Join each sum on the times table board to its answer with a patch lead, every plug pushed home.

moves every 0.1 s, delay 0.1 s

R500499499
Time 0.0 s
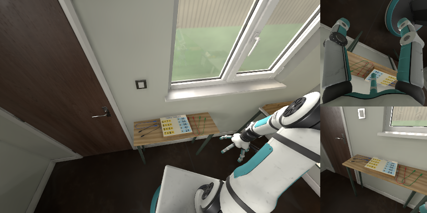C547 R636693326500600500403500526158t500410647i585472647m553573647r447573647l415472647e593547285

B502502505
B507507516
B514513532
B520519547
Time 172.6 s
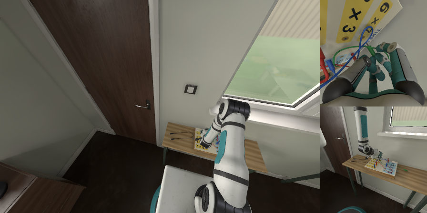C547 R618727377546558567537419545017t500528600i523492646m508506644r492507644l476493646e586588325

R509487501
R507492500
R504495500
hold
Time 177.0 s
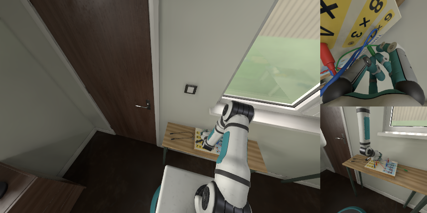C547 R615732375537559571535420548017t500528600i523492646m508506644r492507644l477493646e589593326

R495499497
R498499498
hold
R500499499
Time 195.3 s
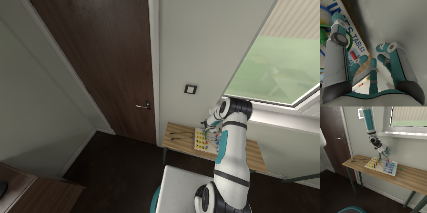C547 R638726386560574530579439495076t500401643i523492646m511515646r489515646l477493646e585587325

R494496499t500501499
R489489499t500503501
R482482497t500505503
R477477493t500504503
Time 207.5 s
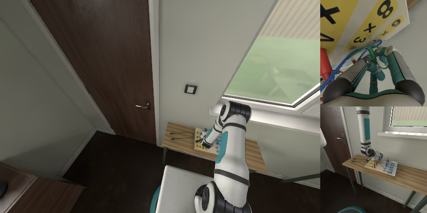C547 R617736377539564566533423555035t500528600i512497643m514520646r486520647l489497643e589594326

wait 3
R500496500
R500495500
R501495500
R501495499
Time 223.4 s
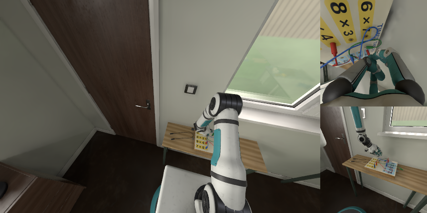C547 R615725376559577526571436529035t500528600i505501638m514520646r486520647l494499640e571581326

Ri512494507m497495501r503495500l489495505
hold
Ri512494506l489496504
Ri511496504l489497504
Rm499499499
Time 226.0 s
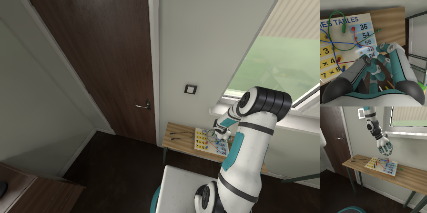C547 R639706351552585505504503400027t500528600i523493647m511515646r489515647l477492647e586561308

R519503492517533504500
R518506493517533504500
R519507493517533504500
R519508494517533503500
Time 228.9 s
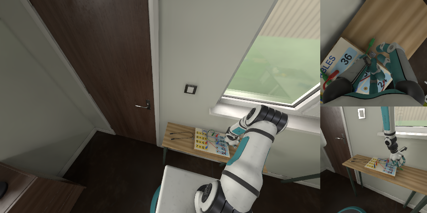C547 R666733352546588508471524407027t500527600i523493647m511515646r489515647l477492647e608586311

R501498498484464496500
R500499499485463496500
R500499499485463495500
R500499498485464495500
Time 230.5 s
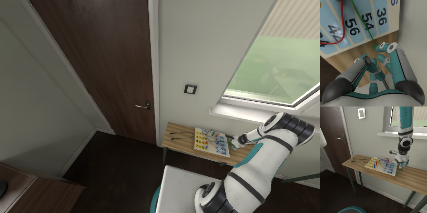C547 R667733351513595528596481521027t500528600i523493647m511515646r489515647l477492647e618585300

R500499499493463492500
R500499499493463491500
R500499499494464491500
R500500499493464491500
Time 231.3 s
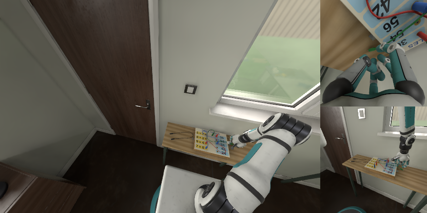C547 R668733350511597520518479596027t500528600i523493647m511515646r489515647l477492647e618587302

hold
R499499499
hold
hold
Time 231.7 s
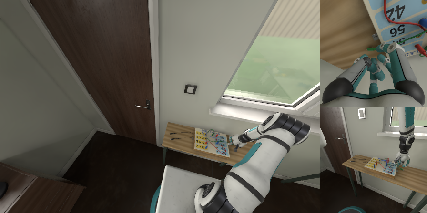C547 R668733350511598519505481598027t500528600i523493647m511515646r489515647l477492647e618587302

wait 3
R498499499
hold
R499499500
hold
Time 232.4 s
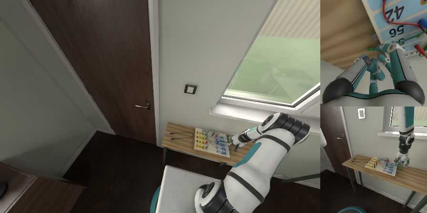C547 R668733351511598519505481598027t500527600i523493647m511515646r489515647l477492647e618587302

R500499499498492498500
R500499499495477495500
R500500499493467493500
R500500499492463493500
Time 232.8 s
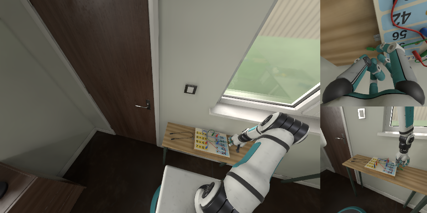C547 R668733350512598516476487596027t500528600i523493647m511515646r489515647l477492647e617587303

R500500499491463493500
R500500499491464493500
R499500499491464494500
R499501499491463494500
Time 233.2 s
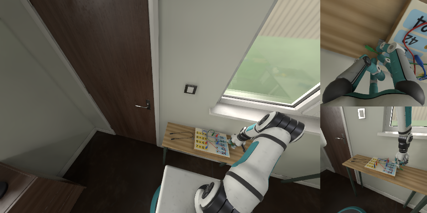C547 R668734350514598510428503570027t500528600i523493647m511515646r489515647l477492647e616588304

R500501499491464494500
R500501499491466495500
R500501499493472496500
R500502499495482497500
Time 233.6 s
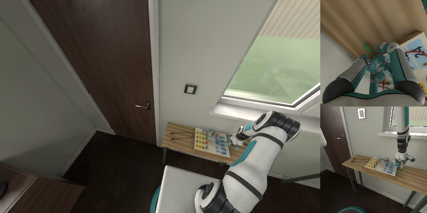C547 R668735350518598505405516526027t500528600i523493647m511515646r489515647l477492647e615589306

R500502499497491498500
R500501500
R499501500
hold
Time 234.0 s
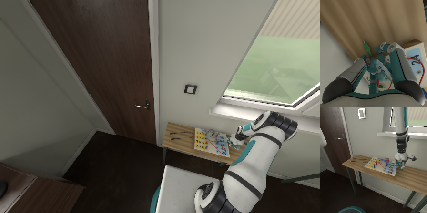C547 R669736350519598504403518517027t500528600i523493647m511515646r489515647l477492647e615590307

hold
hold
hold
R505501504
R511503508501499501500
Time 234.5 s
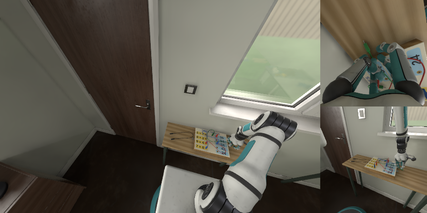C547 R669736350519598504403518518027t500528600i523493647m511515646r489515647l477492647e615591307

R512505509
R510505508500500501500
R506507505500500501500
R502509502
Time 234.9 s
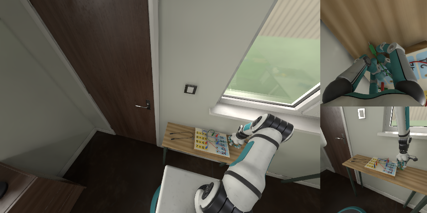C547 R673739354517598505403516517027t500528600i523493647m511515646r489515647l477492647e617598307

R500509500
R499508500
R500505500
R500503499
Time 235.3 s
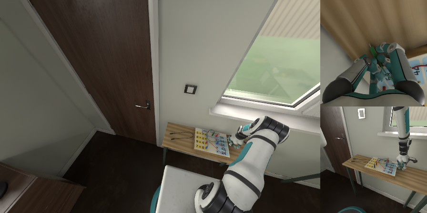C547 R674743355517598505403516517027t500527600i523493647m511515646r489515647l477492647e618601308

hold
R499501499
hold
hold
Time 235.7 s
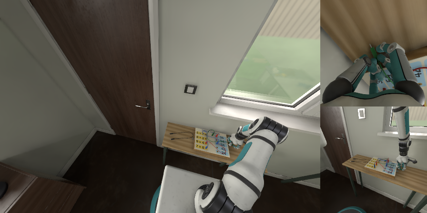C547 R674744355517598505403516517027t500528600i523493647m511515646r489515647l477492647e618602308

hold
hold
R499499499
hold
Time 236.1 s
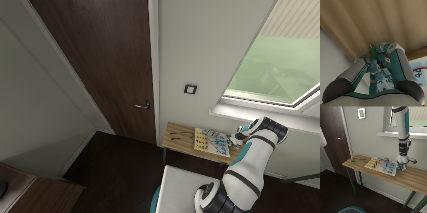C547 R674744355517598505403516517027t500527600i523493647m511515646r489515647l477492647e618602308

hold
Rm496494500r504494500
Rm493491496r507490495
Rm493490495r508489494
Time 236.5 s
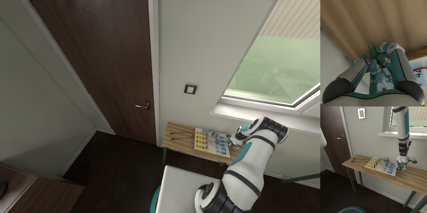C547 R674744355517598505403516517024t500528600i523493647m510513647r490513647l477492647e618602308

Rm491489491r510489491
Rm489490491r512491491
Rm486493491r514493491
R499499499m484495490r516495490
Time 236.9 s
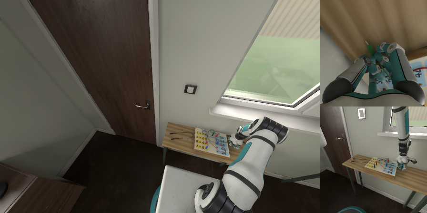C547 R674744355517598505403516517014t500528600i523493647m508502642r492502642l477492647e618602308

Rm484496490r516495490
hold
hold
R500497499
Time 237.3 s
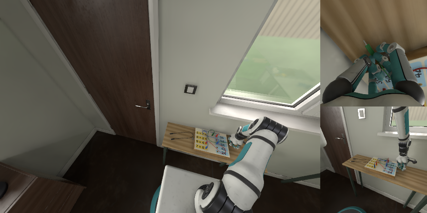C547 R674744354517598505403516517013t500528600i523493647m508501641r493501641l477492647e618602308

R500495499
R499491499
R498487498
R497479493
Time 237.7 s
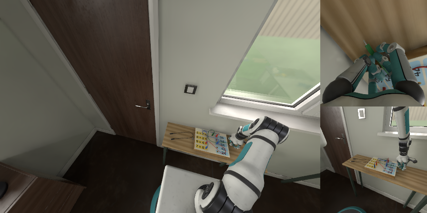C547 R674742354517598505403516517013t500528600i523493647m508501641r493500641l477492647e617599307

R493472486499501501500
R487465479498504505500
R480461475498506508500
R475462475498507512500
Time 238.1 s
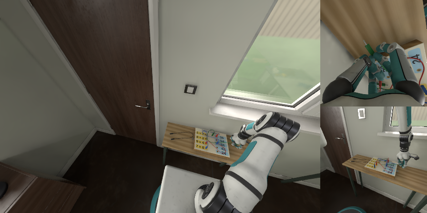C547 R670729348513599503403512520012t500527600i523493647m508501641r493500641l477492647e615584303

R471468478499509515500
R471476483500509517500
R473482487502509518500
R476487490503509518500
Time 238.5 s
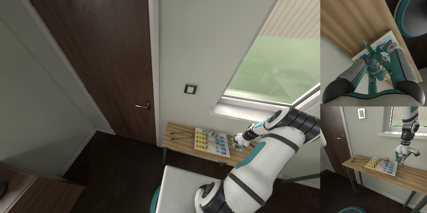C547 R657717340492600502406492532012t500528600i523493647m508501641r493500641l477492647e614574297

R479490492504509518500
R481494494505508518500
R483496496506508517500
R484498498507509517500
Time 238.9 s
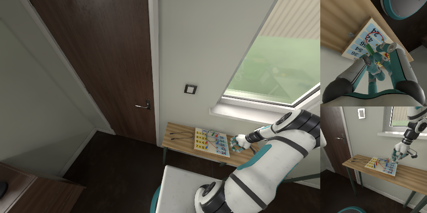C547 R648713337468594511416467542012t500528600i523493647m507501641r493500641l477492647e618574292

R485498498508509516500
R487500499509508516500
R488501500510508515500
R489503501510509515500
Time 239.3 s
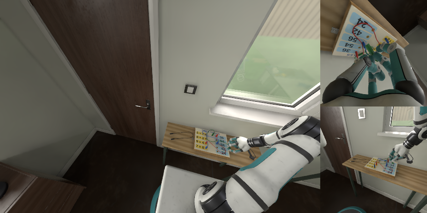C547 R642713337450582527432443547012t500528600i523493647m507501641r493500641l477492647e623579289

R490504502510509514500
R491506503511509514500
R492507503511509513500
R493509504511509512500
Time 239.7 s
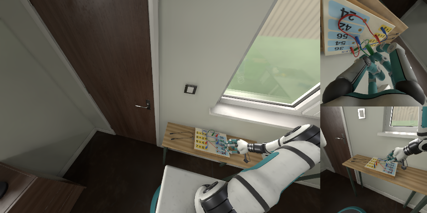C547 R637715339439565546452424544012t500528600i523493647m507501641r493500641l477492647e629588286

R494512506512509511500
R495519508510507509500
R496524509507505506500
R497522506
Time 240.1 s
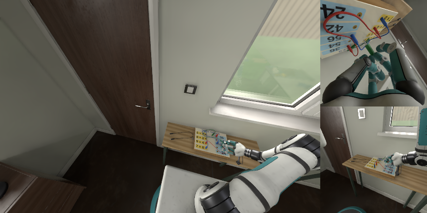C547 R635721343437548561469412536012t500527600i523493647m507501641r493500641l477492647e634602285

R499516502
R499507500500500500500
R499502500
hold
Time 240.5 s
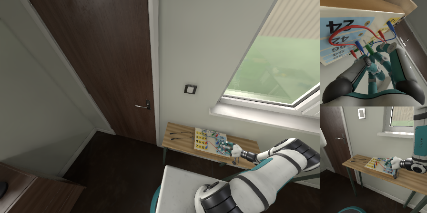C547 R635727344437545563471411535012t500528600i523493647m507501641r493500641l477492647e634607286

R499499499
hold
hold
R498502499504502501500
R497505499508504502500
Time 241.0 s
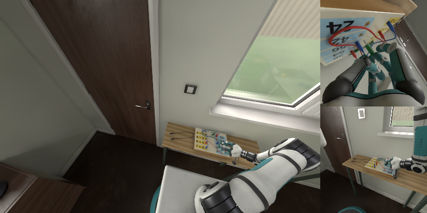C547 R635727345437545563471411535012t500527600i523493647m507501641r493500641l477492647e635608285

R497507499510504503500
R498506500509504502500
R498504500506503501500
R498502500
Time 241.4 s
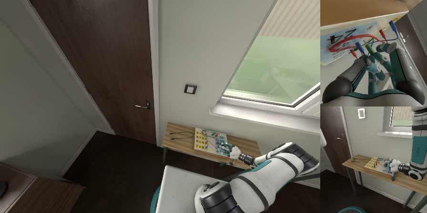C547 R634730345439534572476406525012t500528600i523493647m507501641r493500641l477492647e636615284

hold
hold
hold
R499500499
R499501499
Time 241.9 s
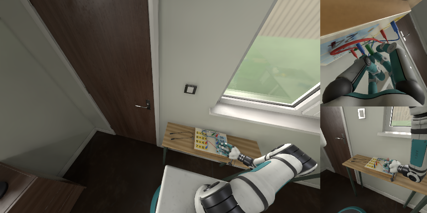C547 R634731345440533572476406524012t500528600i523493647m507501641r493500641l477492647e636616284

R499501499
R499501500
R499502499
hold
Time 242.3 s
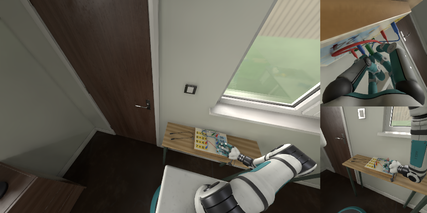C547 R634732345440533572476406524012t500528600i523493647m507501641r493500641l477492647e636617284

R499501499
R499501499
hold
hold
